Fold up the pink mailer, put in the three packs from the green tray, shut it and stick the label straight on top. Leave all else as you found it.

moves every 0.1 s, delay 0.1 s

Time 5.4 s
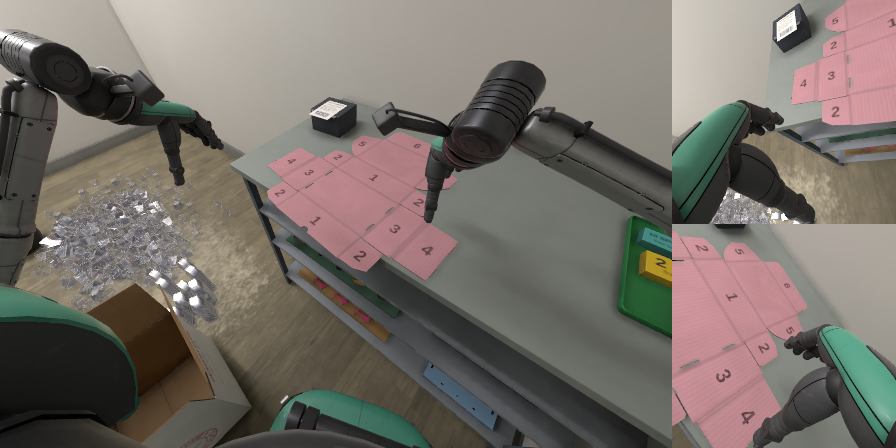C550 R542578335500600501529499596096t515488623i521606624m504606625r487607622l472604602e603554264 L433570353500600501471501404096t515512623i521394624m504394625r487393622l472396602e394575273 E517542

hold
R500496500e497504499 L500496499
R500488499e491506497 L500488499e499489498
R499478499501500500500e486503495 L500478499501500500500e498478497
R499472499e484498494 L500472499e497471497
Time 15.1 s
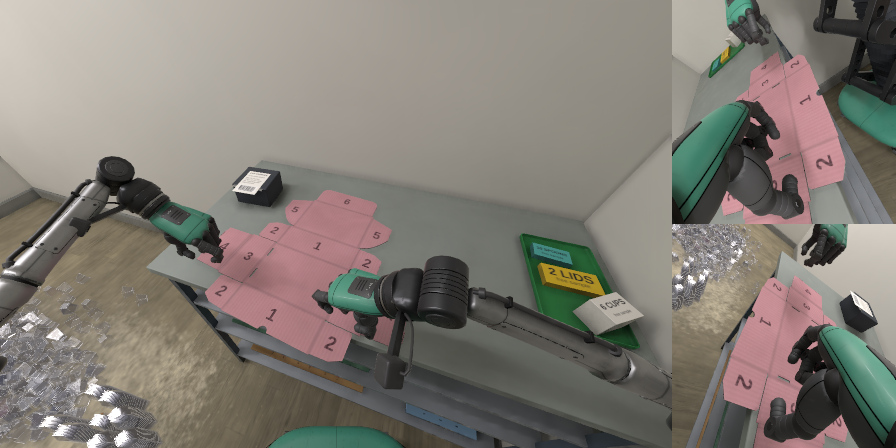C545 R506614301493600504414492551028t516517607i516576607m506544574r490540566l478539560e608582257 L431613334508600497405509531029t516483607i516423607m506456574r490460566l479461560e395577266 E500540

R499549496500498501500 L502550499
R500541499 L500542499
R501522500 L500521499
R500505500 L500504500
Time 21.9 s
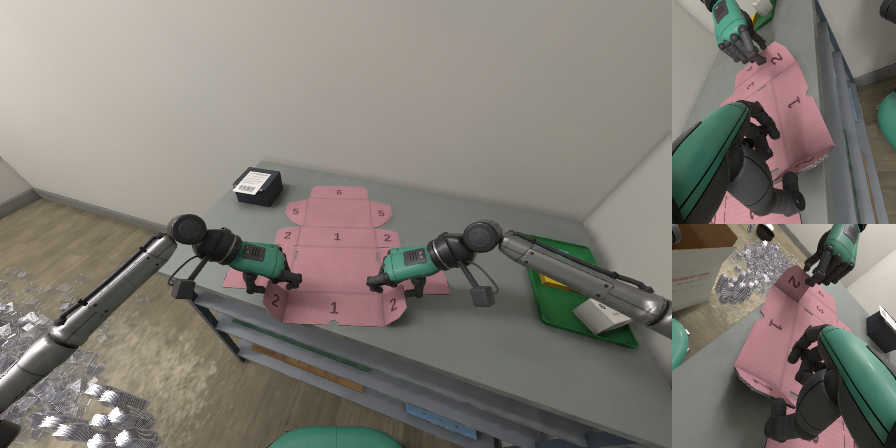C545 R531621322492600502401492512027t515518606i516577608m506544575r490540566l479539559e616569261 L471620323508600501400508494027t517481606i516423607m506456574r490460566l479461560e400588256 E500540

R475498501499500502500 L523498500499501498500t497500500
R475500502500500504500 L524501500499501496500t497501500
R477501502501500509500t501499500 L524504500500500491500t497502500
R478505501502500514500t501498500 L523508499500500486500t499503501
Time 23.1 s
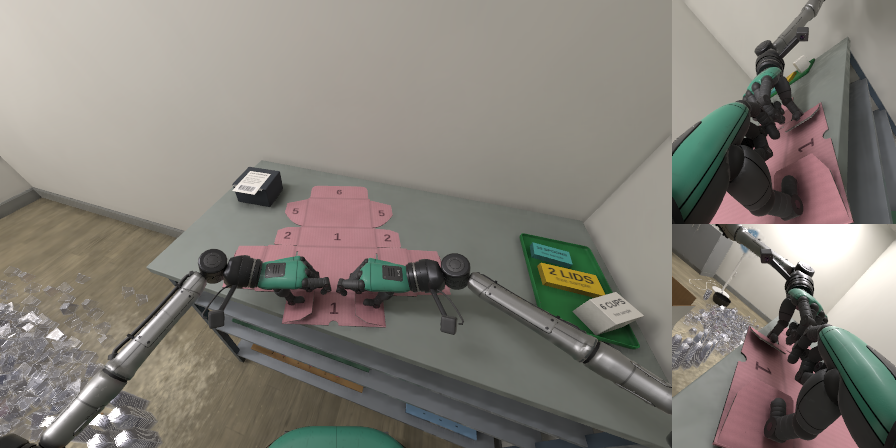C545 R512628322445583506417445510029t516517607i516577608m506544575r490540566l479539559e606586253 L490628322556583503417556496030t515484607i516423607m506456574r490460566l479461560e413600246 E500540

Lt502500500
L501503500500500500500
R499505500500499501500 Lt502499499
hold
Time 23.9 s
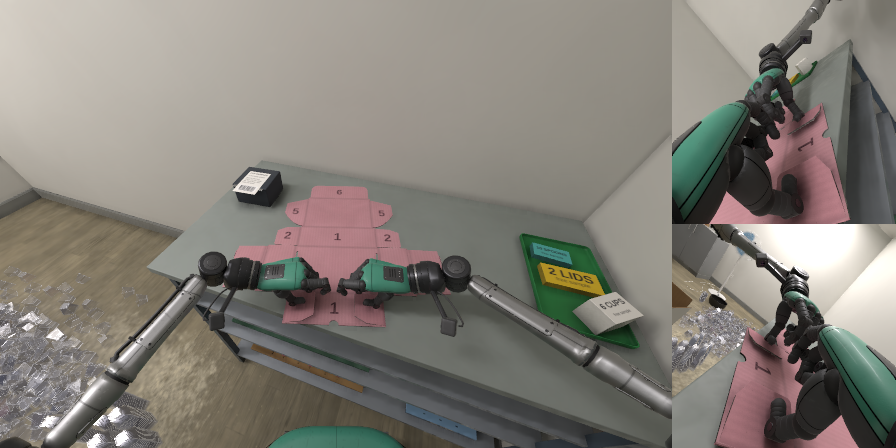C545 R512628322448585506415448511029t516517607i516577608m506544575r490540566l479539559e607585254 L490628322553585503415553495028t516483606i516423607m506456574r490460566l479461560e412600247 E500540

R506481500498499482500e514471520 L494480501499500519500
R513482500498500481500 L487482501499500520500
R523486502498500481500 L477486504499500519500
R530490507498500482500 L471490508499500518500t499500500
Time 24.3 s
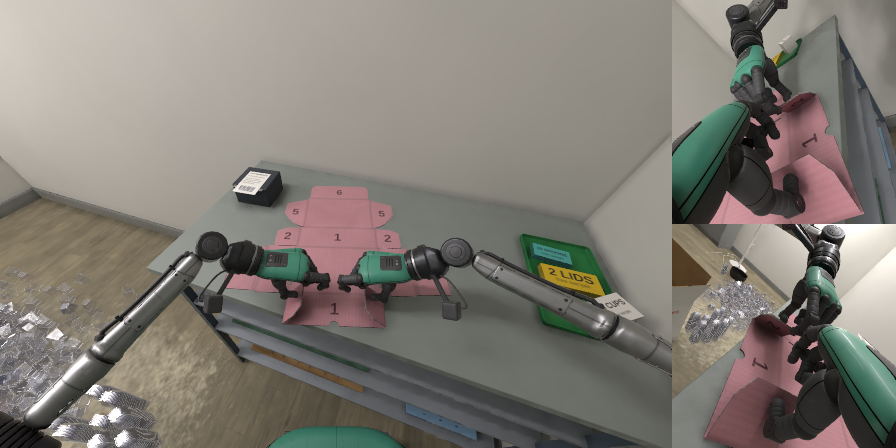C545 R517622322472596503405472512029t517516607i516577608m506544575r490540566l479539559e612575261 L485622323528596502404528495029t517483607i516423607m506456574r490460566l479461560e405593253 E500540

R532496519498500485500t499500500 L470495520499500515500
R528500531499500488500 L474500532499500512500
R522503544499499492500 L480504544499500508500
R516504551499499494500 L486504552499500506500
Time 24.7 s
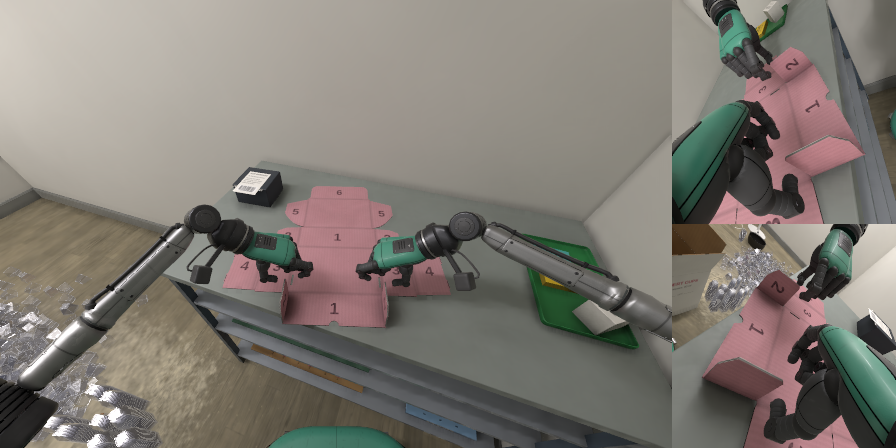C545 R530622333489599502401489512029t516516607i516577608m506544575r490540566l479539559e610571267 L473621334511599501401511494029t516483607i516423607m506456574r490460566l479461560e405589264 E500540

R516506554 L487505554500500503500
R519506553 L485506554
R522507553 L482507553
R521507551 L482507552
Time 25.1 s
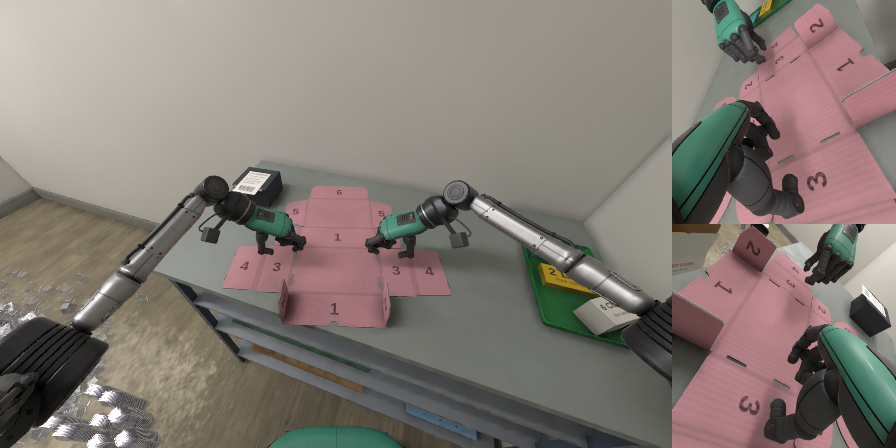C545 R536624351491600500401491512029t516516607i516577608m506544575r490540566l479539559e602572276 L468623353509600500401509494029t516483607i516423607m506456574r490460566l479461560e413585275 E500540

R519512545 L483512545
R517516538 L486517538
R513517528 L489517528501500501500
R507510515 L494510515
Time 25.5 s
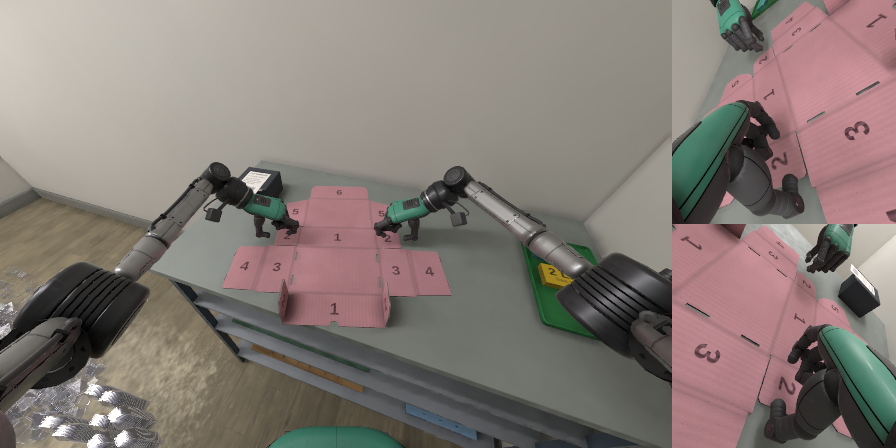C545 R544630369490600500401491512029t516516607i516577608m506544575r490540566l479539559e585570289 L462629371509600500401509494029t516483607i516423607m506456574r490460566l479461560e427573292 E500540

hold
L500500500
hold
hold
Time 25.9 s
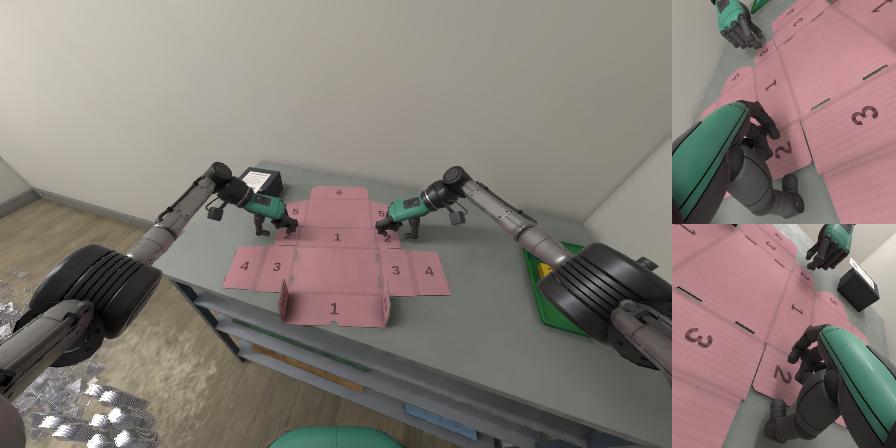C545 R544631371491600501401491512029t516516607i516577608m506544575r490540566l479539559e583570291 L461630373509600500401509494029t516483607i516423607m506456574r490460566l479461560e429572294 E500540

hold
hold
hold
L500500499
hold
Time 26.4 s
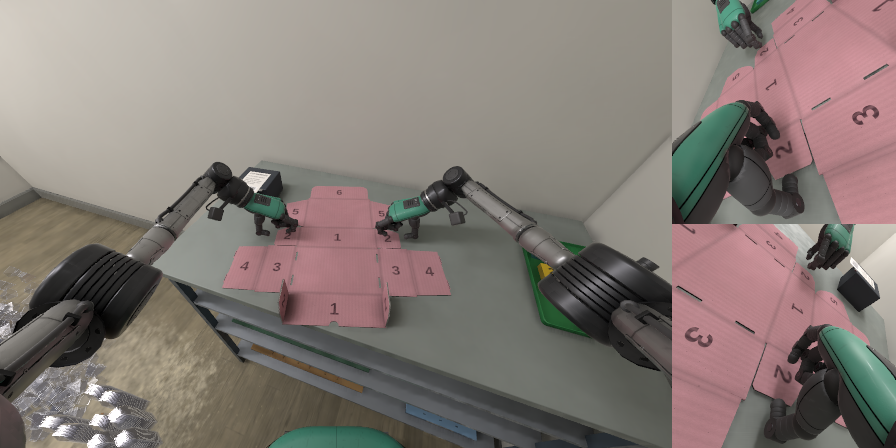C545 R544631371491600501401491512029t516516607i516577608m506544575r490540566l479539559e584570290 L461630373509600501401509494029t516483607i516423607m506456574r490460566l479461560e429572293 E500540

hold
L500500500
hold
R500500500 L500500500
R500504500 L500504500
R500509500 L501509501
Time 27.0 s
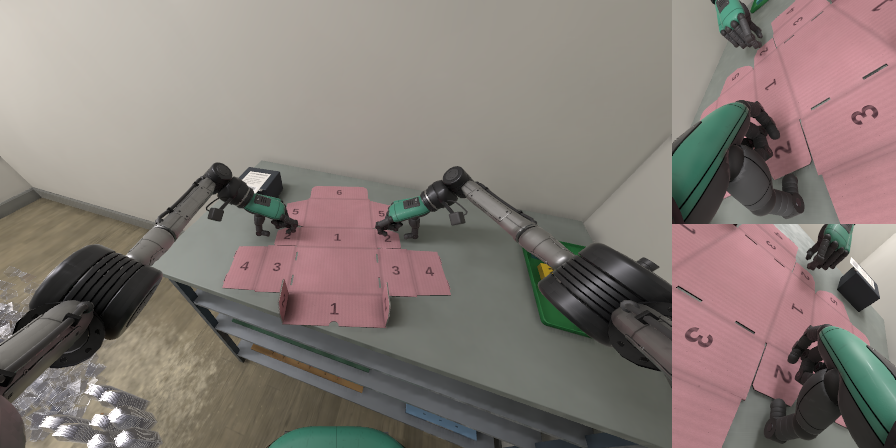C545 R544631371491600501401491512029t516516607i516577608m506544575r490540566l479539559e583570291 L461631373509600501401509494029t516483607i516423607m506456574r490460566l479461560e429572294 E500540

R500514500 L501513501
R500514500 L501513501
R500510499 L501509501
hold
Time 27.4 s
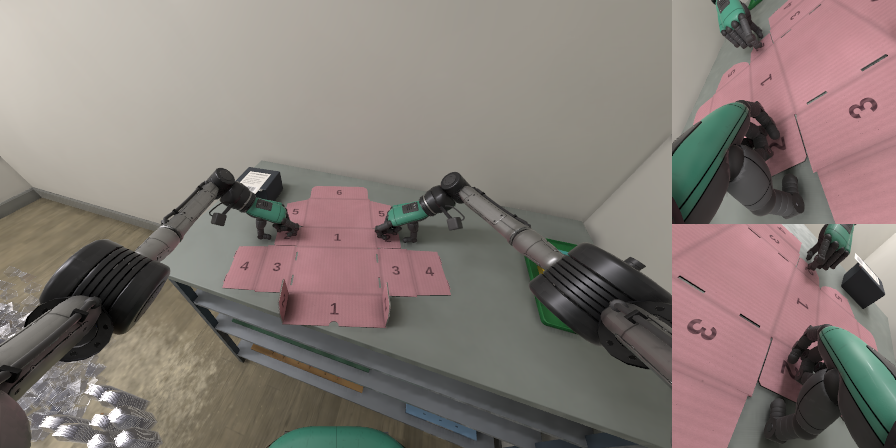C545 R544635371491600500401491512029t516516607i516577608m506544575r490540566l479539559e581570291 L461635373509600500401509494029t516483607i516423607m506456574r490460566l479461560e432571295 E500540

R500505499500500500500
Rt501500500
hold
R499504499t501500500 L502502500
R494502499 L506501500
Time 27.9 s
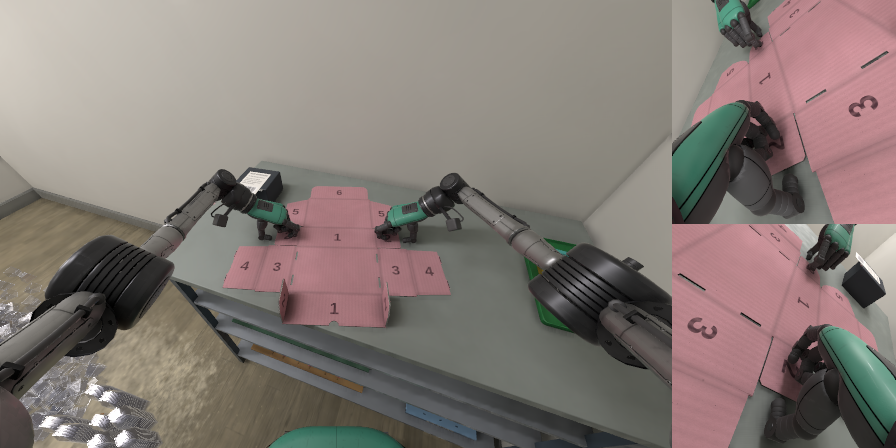C545 R545635371492600501401492512028t516517606i516577608m506544575r490540566l479539559e581570292 L461636374508600501401508494029t516483607i516423607m506456574r490460566l479461560e433570296 E500540

R490500499 L510501500t499500500
R489500499 L511500500
R492500499 L509500500
hold
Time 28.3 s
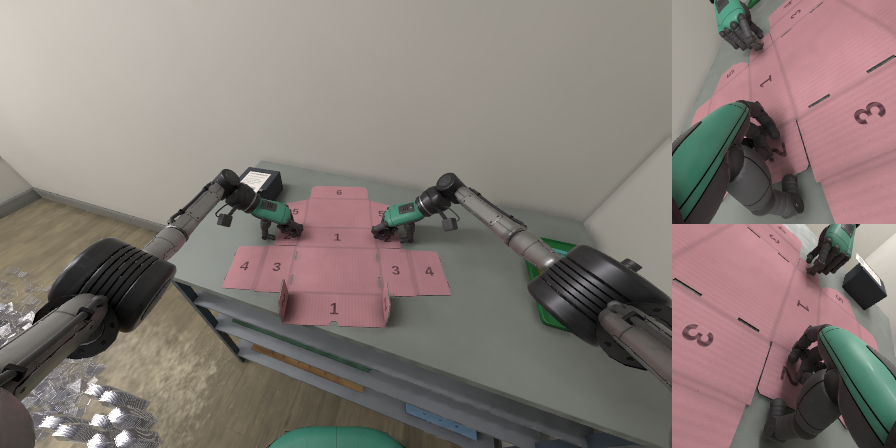C545 R542635371492600501401492512029t516516607i516577608m506544575r490540566l479539559e581571291 L464635374508600501400508494030t516484607i516423607m506456574r490460566l479461560e433571295 E500540

R496500499 L505500499
R496497500e504497500 L504497499
R496493500 L504493499
R496488500t501503499 L504488500t501497499
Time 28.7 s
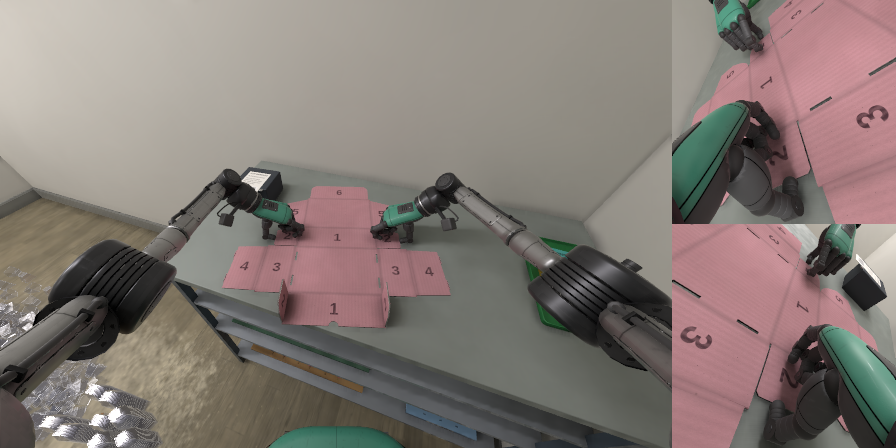C545 R541634371492600501401492512031t516515607i516577608m506544575r490540566l479539559e582570291 L465635373508600501400508494031t515485608i516423607m506456574r490460566l479461560e432572294 E500540

R494484500 L506484500
R492482500t500504498 L508483499t501496498
R488481500 L511483499
R485482500t499505498 L514483499t500495497
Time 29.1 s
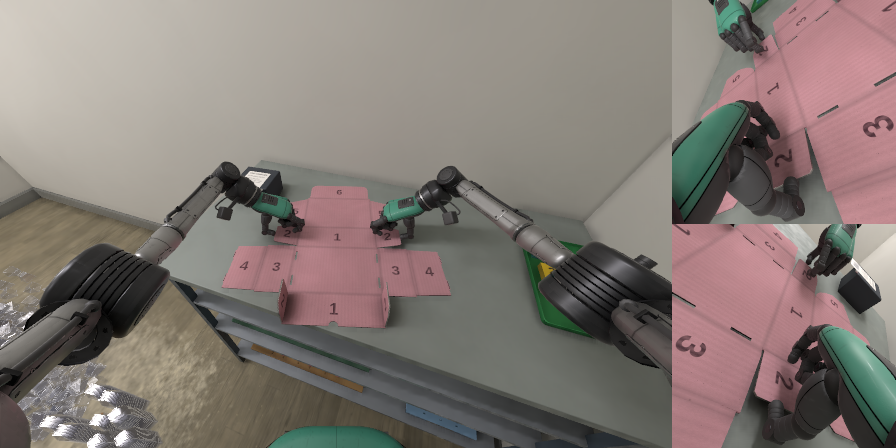C545 R541630371492600501401492512031t517515608i516577608m506544575r490540566l479539559e584569291 L466630373508600501400508494031t516486608i516423607m506456574r490460566l479461560e431572294 E500540

R483484500 L517484499
R481488500t499506498 L519488499t500495498
R479491500t499505498 L521492499t500496498
R477495501 L523496500499501499500
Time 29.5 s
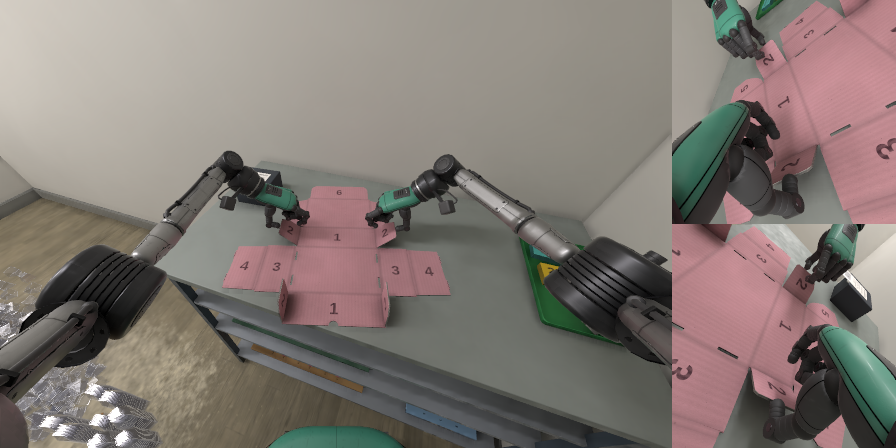C545 R535621372492600501401492512028t516517606i516577608m506544575r490540566l479539559e584567292 L471622374508600501400508494027t516482606i516423607m506456574r490460566l479461560e431572295 E500540

R476499501 L524499500
R475501501500500502500 L524502500499500498500
R476504502500502505500 L523504500500499495500t499502501
R477508502501504510500t500497501 L523508500500497489500t499504501
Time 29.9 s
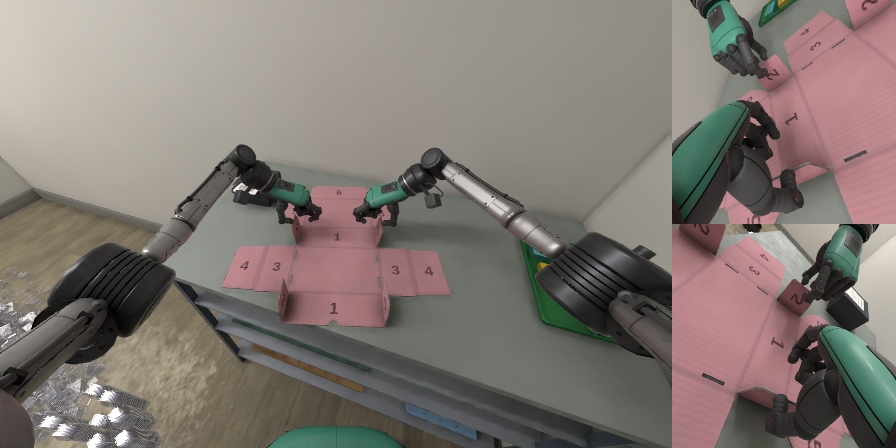C545 R526618372490600502401490512024t516521605i516577608m506544575r490540566l479539559e581568293 L480619373509600501401509494024t517478604i516423607m506456574r490460566l479461560e434573295 E500540

R479511502502505515500 L521511501501495485500t499505502
R484513502502505518500t499494502 L516514501501494482500t499507502
R487512502503506519500t500496501 L514511502502494481500t499504501
R490512501504506518500t500497501 L510512500502494482500
